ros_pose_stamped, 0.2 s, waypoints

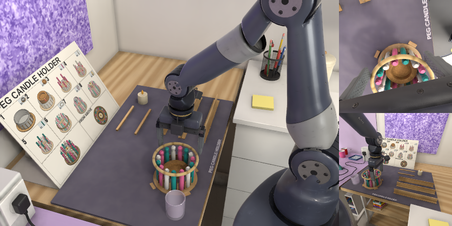R 408 84 899, 1 0 -100, -89 -45 -1, 108. Base. Camera -78 623 1567, 56 -57 -60, -72 -70 -1
pose: {position: {x: 0.4084, y: 0.0844, z: 0.8992}, orientation: {x: -0.852, y: 0.523, z: -0.003, w: 0.002}}
gripper: {position: 0.1076}
base: {forward: 0.0000, left: 0.0000, turn_left: 0.000}

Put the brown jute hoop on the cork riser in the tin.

pose: {position: {x: 0.4081, y: 0.0843, z: 0.8848}, orientation: {x: -0.852, y: 0.523, z: -0.003, w: 0.003}}
gripper: {position: 0.1000}
base: {forward: 0.0002, left: 0.0000, turn_left: 0.000}
